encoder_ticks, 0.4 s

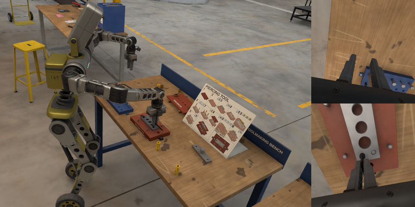R joints 95 34 -110 77 -82 74 -77, 530 -208 82, 1 -1 -100, 88 47 0, 5. L joints 113 78 -106 113 -83 94 65, 375 358 191, 0 0 -100, 50 -86 0, 30. Torso joints 417. Base. Camera 322 -1542 1032, 13 85 -51, 99 -9 10
3130,2436,794,2924,1112,2891,1173,5,3334,2931,839,3338,1103,3112,2793,30,417,0,0,2048

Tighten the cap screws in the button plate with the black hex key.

3127,2436,794,2920,1115,2889,1197,0,3334,2931,839,3337,1103,3112,2792,30,417,0,0,2048
